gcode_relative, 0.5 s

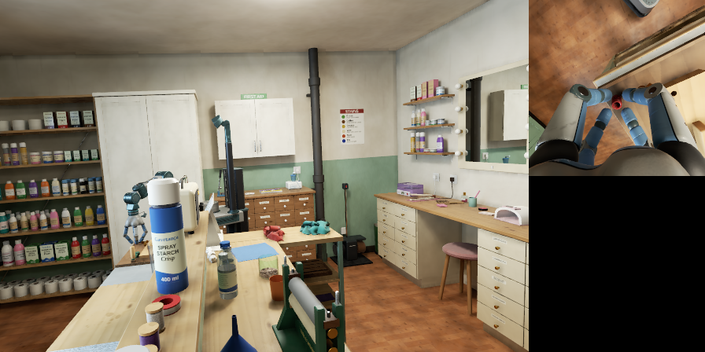R 652 251 35, 0 1 -100, 11 99 1, 30, tips 0 -25 158, 26 0 157, 0 25 158, -26 0 157. Base. Camera 939 2206 564, -53 -84 -10, -84 54 -6

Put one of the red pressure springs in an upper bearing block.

G91 G1 X0.0 Y0.0 Z0.0 A0.0 B0.0 C0.0 S20.2
M100 (thumb) 0.0 4.5 -1.0
M100 (index) 3.0 0.0 -0.9
M100 (middle) 0.0 -3.1 -0.2
M100 (ring) -3.0 0.0 -0.9
